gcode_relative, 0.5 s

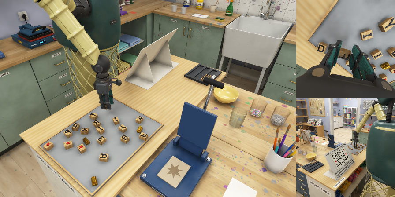R 554 -463 82, 0 0 -100, 45 -89 0, 33. Base. Camera 1212 -1014 770, -46 64 -62, 81 58 0

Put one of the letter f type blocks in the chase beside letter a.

G91 G1 X42.2 Y92.2 Z9.9 A-0.2 B0.0 C8.4 S23.9
